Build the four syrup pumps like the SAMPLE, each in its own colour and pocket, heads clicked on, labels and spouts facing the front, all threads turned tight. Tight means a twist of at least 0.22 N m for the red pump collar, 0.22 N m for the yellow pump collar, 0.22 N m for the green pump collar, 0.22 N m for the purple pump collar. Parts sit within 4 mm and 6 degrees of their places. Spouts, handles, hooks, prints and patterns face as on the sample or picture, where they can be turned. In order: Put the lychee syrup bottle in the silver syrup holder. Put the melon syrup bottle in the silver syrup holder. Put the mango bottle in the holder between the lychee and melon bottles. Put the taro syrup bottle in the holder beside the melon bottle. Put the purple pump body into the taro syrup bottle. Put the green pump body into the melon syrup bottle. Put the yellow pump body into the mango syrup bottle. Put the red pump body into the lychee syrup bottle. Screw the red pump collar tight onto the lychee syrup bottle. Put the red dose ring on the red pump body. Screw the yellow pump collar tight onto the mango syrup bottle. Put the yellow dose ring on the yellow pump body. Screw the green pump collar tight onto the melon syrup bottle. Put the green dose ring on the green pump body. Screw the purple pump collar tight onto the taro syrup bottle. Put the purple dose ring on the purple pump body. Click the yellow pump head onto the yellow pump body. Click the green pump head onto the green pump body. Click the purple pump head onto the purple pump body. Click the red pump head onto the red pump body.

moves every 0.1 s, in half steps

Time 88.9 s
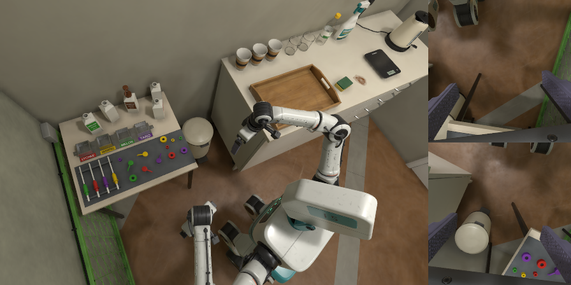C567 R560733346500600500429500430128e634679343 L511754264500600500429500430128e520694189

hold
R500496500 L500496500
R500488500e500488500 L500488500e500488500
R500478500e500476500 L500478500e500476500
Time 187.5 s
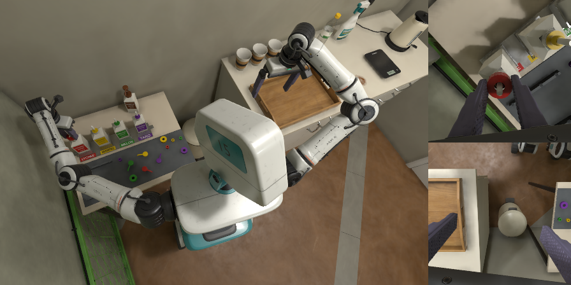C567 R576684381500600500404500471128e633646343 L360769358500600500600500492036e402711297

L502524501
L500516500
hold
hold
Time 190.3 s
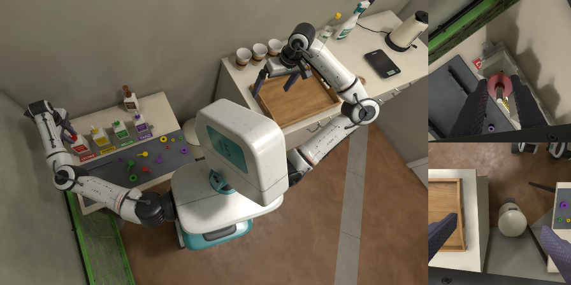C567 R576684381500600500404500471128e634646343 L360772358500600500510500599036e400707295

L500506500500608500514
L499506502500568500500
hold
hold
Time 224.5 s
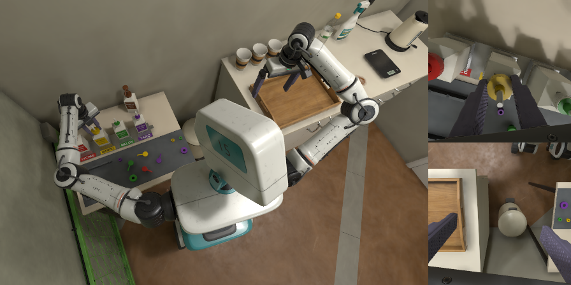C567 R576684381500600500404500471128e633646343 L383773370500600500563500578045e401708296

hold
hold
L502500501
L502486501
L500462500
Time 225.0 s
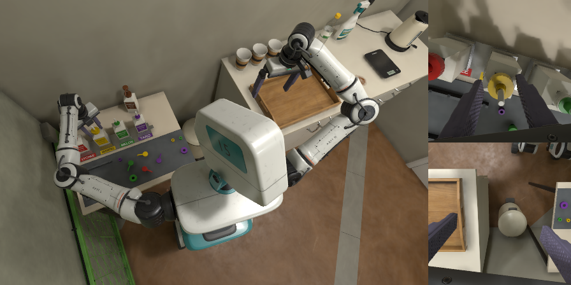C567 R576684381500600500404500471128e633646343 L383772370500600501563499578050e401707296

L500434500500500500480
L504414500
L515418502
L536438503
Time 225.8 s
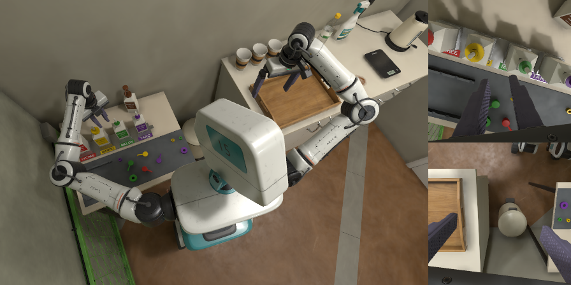C567 R576684381500600500404500471128e634646343 L402752371500600501563500578030e401702298

L601538508e510520518
L599544507e512524519
L599548507e514524523
L595548510
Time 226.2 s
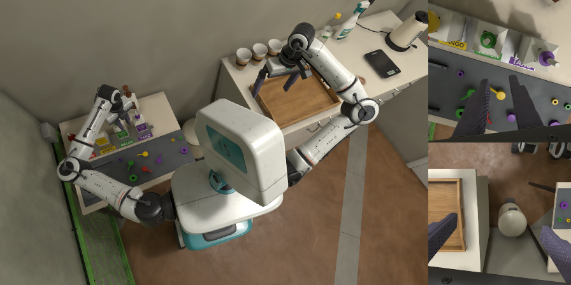C567 R576684381500600500404500471128e633646343 L424762373499600500563500578030e403707302

L594552509
L594554509
L592556508
L590558507
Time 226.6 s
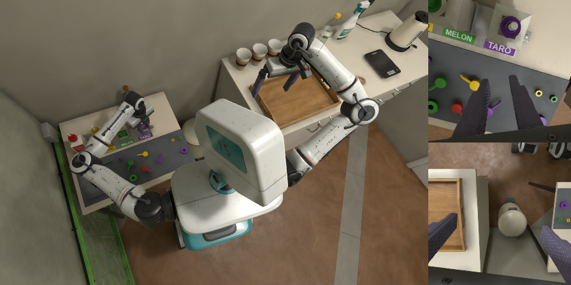C567 R576684381500600500404500471128e633646343 L445774375500600500563500578030e409713310

L587560507
L587562507
L585564508
L582568508
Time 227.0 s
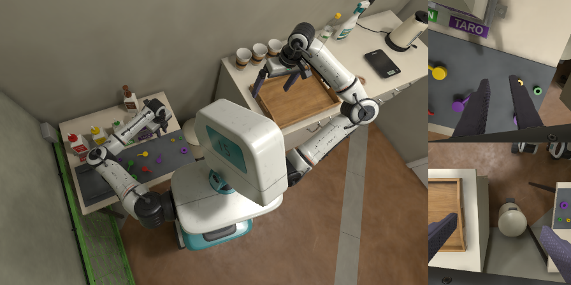C567 R576684381500600500404500471128e633646343 L465788377500600500563500578030e419722318

L567562506
L546550502
L525532501
L509514501
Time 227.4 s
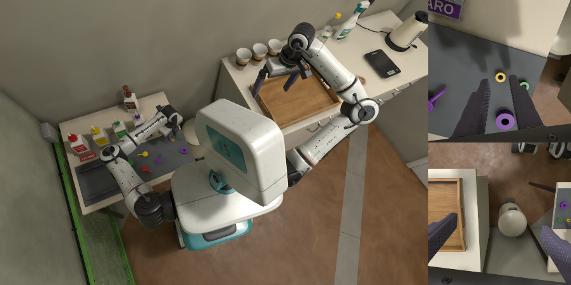C567 R576684381500600500404500471128e633646343 L476799378500600500563500578030e426728321

hold
hold
L500500500
L500514500
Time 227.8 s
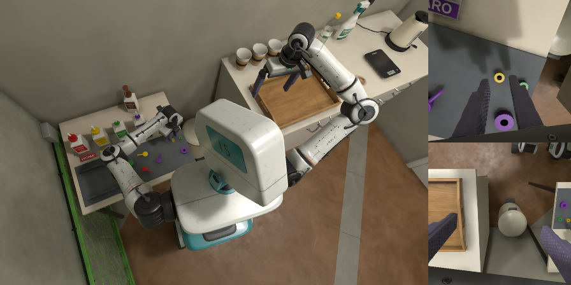C567 R576684381500600500404500471128e633646343 L476799378500600500563500578030e426728321

L500536500
L500546500
L500542500
L500528500
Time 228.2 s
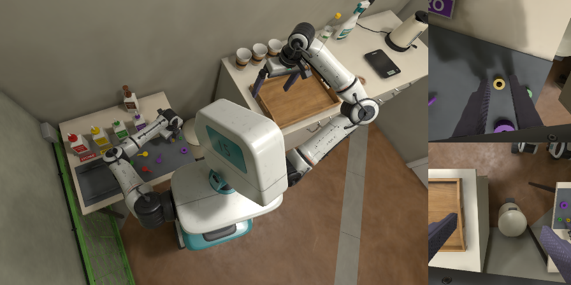C567 R576684381500600500404500471128e633646343 L476808378500600500563500578030e428731321

L500512500
hold
hold
L500500500500500500482
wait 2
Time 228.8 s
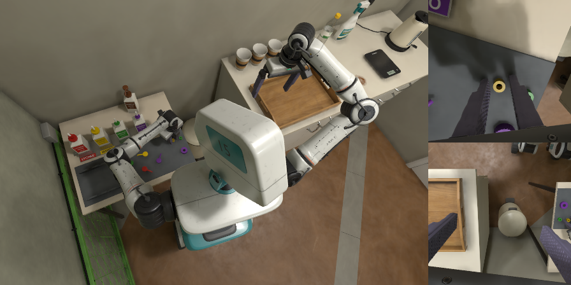C567 R576684381500600500404500471128e633646343 L476809378500600500563500578030e428732320

hold
hold
hold
L500486500
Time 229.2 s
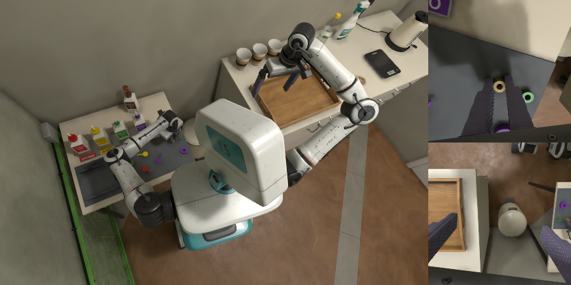C567 R576684381500600500404500471128e633646343 L476809378500600500563500578017e428732320

L498462499500500500495e490478505
L490438501
L476422497
L458414495
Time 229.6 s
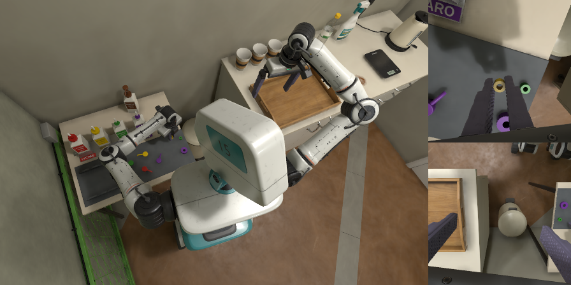C567 R576684381500600500404500471128e634646343 L473797377500600500563500578017e424726321

L440418494
L429426493
L423432495
L419438494
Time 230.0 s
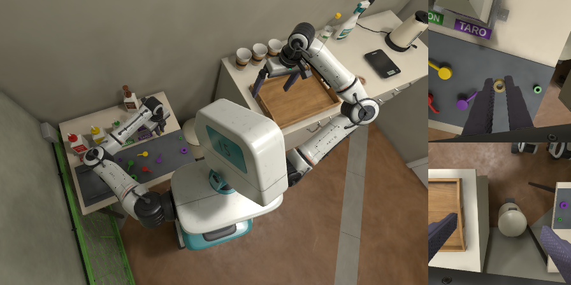C567 R576684381500600500404500471128e634646343 L458780376500600500563499578017e414717315

L415444492
L413448493
L410450493
L408454492
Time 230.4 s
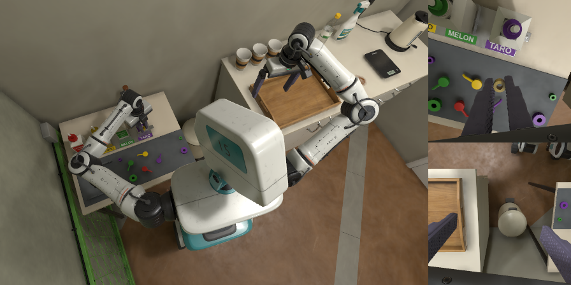C567 R576684381500600500404500471128e634646343 L439768374500600500563500578017e407711307

L408454492
L406458491
L404460492
L404464492e486474477
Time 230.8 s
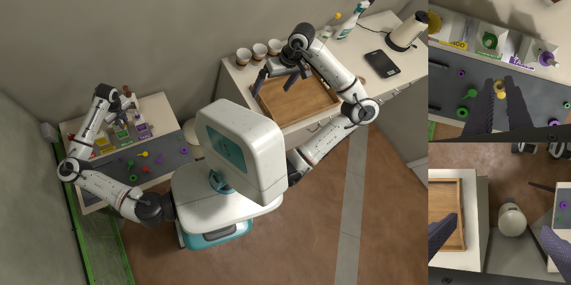C567 R576684381500600500404500471128e634646343 L418758372501600500563500578017e402706301

L404464492e488474481
L401468493e492480486
L401474493e495480492
L408480492
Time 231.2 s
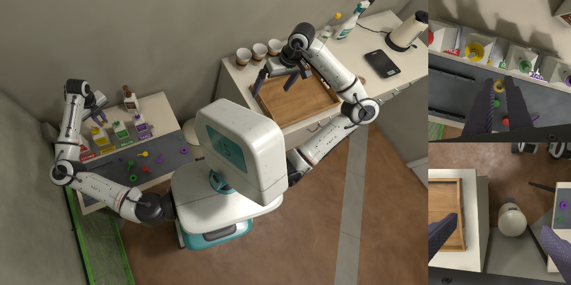C567 R576684381500600500404500471128e634646343 L396751371501600500563499578017e401700298

L424490493
L448500496
L471506498
L487508499
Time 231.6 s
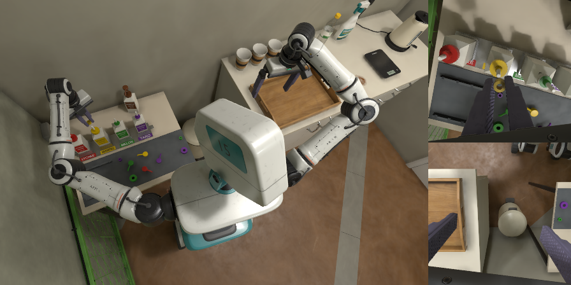C567 R576684381500600500404500471128e634646343 L384750370501600500563500578017e401699298

hold
hold
hold
L502518501
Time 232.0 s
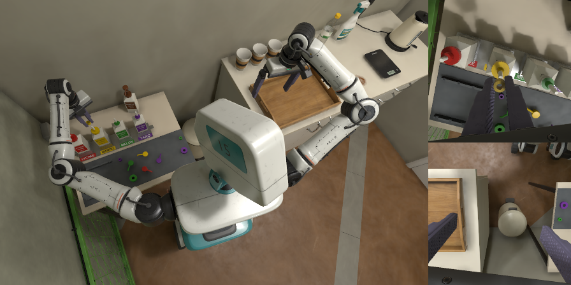C567 R576684381500600500404500471128e634646343 L383751369500600500563500578017e401699298

L502536501
L502536501
L502528501
L502524501
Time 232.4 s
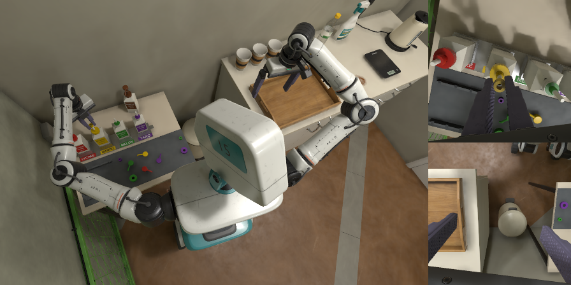C567 R576684381500600500404500471128e634646343 L384758370500600500563500578017e401702297

L500524500
L500524500
L500524500
L500522500
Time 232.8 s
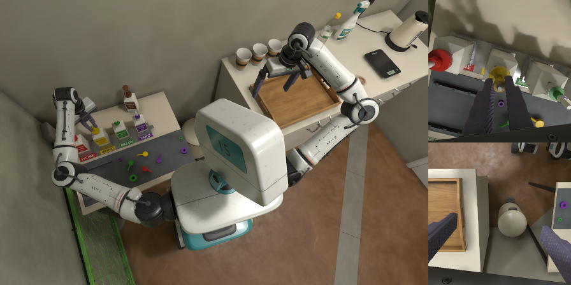C567 R576684381500600500404500471128e634646343 L384764370500600500563500578017e401704297

L500518500
L500512500
hold
hold
L500500500500500500513
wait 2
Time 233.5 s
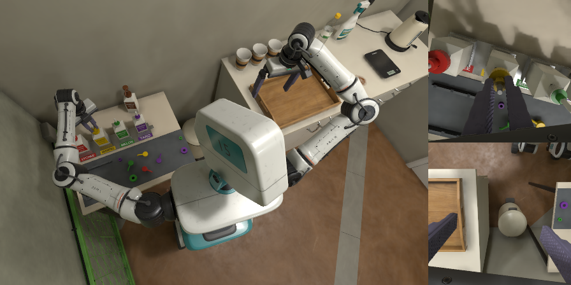C567 R576684381500600500404500471128e634646343 L384766370500600500563500578017e401705297

hold
hold
hold
L500496500
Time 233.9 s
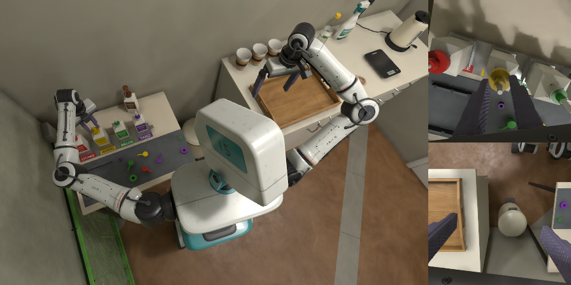C567 R576684381500600500404500471128e634646343 L384766370500600500563500578030e401705297

L500476500
L501454498500498500522
L506452494500488500500
L514462485500476500500
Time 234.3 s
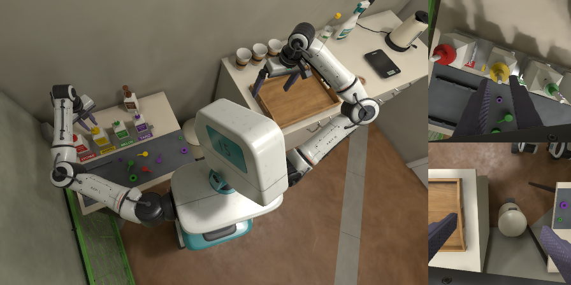C567 R576684381500600500404500471128e634646343 L385757369500600500558500582030e400703297

L530486467500460500500
L546508449500446500500e480500441
L555528438498436499500e482508430
L559540435499430497500e486512428
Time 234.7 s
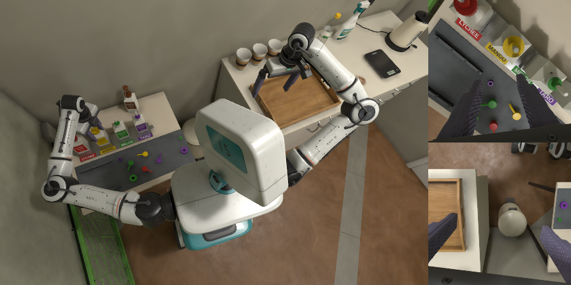C567 R576684381500600500404500471128e633646343 L395760357499600500519500598052e397703285

L559550435499428497500e489508430
L557552434498428499500e492500436
L558554437498428499500
L557556439499428497500
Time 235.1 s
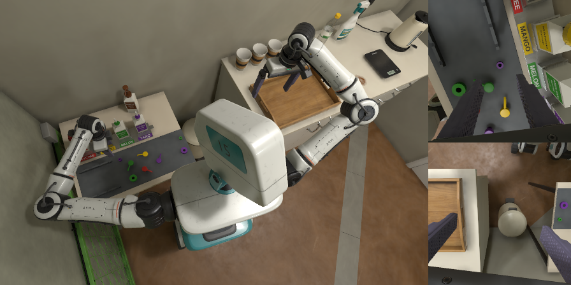C567 R576684381500600500404500471128e633646343 L408771343499600500465499593052e395704271

L554560439499428497500
L554560439500426500500
L553560441500426500500
L551562445499428497500
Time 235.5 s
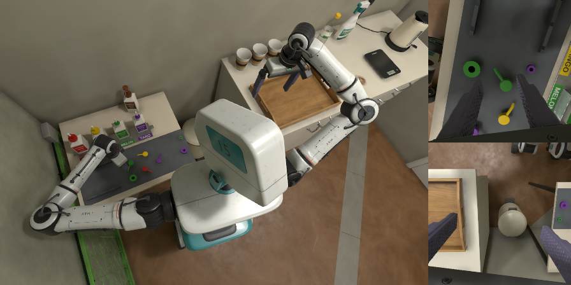C567 R576684381500600500404500471128e633646343 L420785330499600500420499560052e395703261

L547564447499430497500
L543564454500434500500
L531554465500448500500
L517538480501464498500
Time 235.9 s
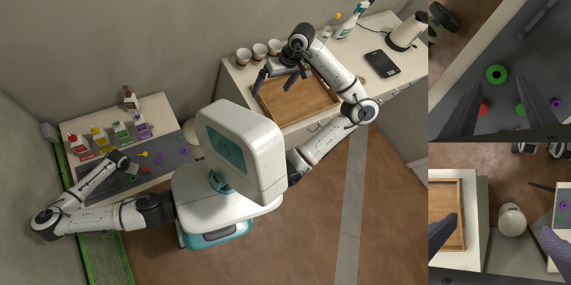C567 R576684381500600500404500471128e633646343 L428798321500600500402499521052e396705258

L507520493499482497500
L501506498498494499500
hold
hold
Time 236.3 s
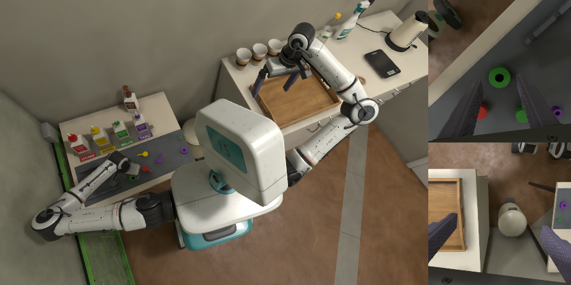C567 R576684381500600500404500471128e633646343 L428799321500600500401500515052e396705258

L500524500
L500546500
L500546500
L500534500500500500477
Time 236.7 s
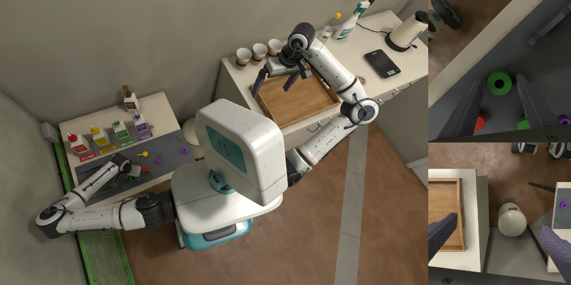C567 R576684381500600500404500471128e633646343 L428808321500600500401500515052e396709260

L501520498
hold
hold
hold
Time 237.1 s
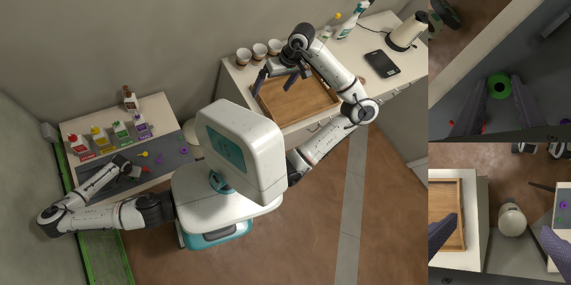C567 R576684381500600500404500471128e633646343 L428809320500600500401500515036e396710261

hold
L499496502
L499476502500496500493
L498452503500488500500
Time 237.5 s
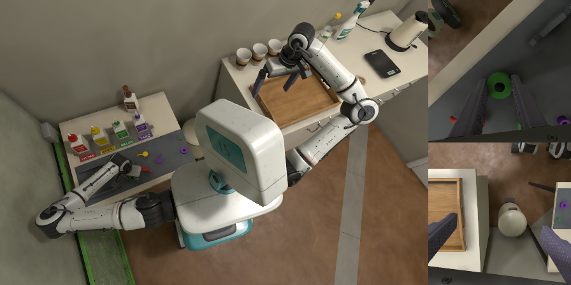C567 R576684381500600500404500471128e633646343 L428805321500600500401500513036e396709260

L495436516500464500500
L490430531500438500500
L484430544500428500500
L482434552500426500500
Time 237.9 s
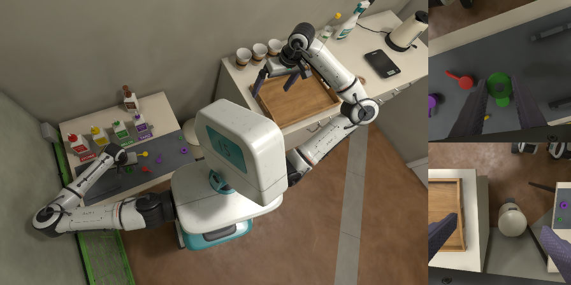C567 R576684381500600500404500471128e633646343 L426790328500600500405500467036e396706260

L481438557500424500500e498502537
L482440559500424500500e499502544
L481442561500426500500
L479444560500426500500
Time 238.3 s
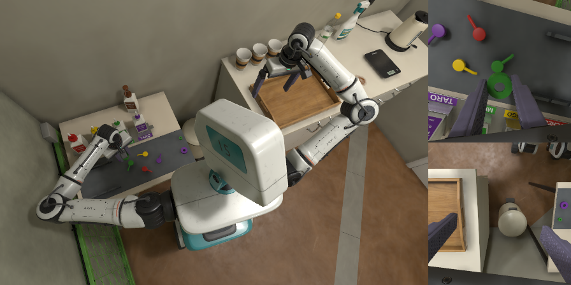C567 R576684381500600500404500471128e633646343 L421777341500600500439500421036e396707269

L478444562500426500500
L479446565500426500500
L479448565500424500500
L478448566502424501500
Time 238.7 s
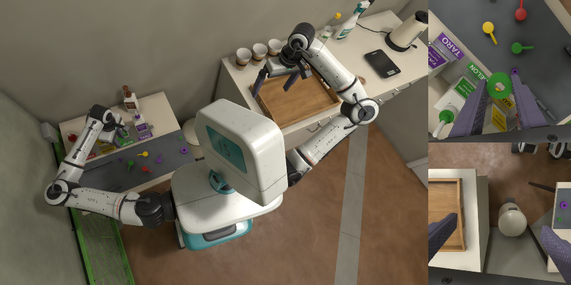C567 R576684381500600500404500471128e633646343 L416765356501600500492500400036e397708282

L478450566501426503500
L478452566499426502500e518488565
L476454570502426501500e519480564
L476456570502426501500
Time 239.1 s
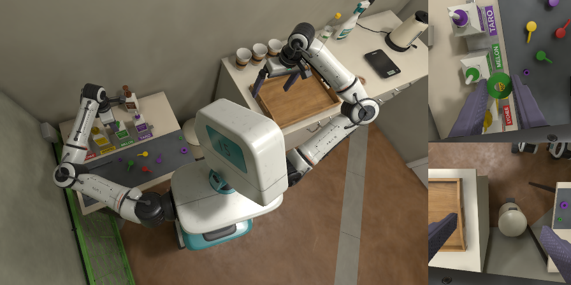C567 R576684381500600500404500471128e634646343 L411754371501600500548499412036e401706297

L480466563502434501500
L482478555501446503500
L487492536501462503500
L493504519502478501500
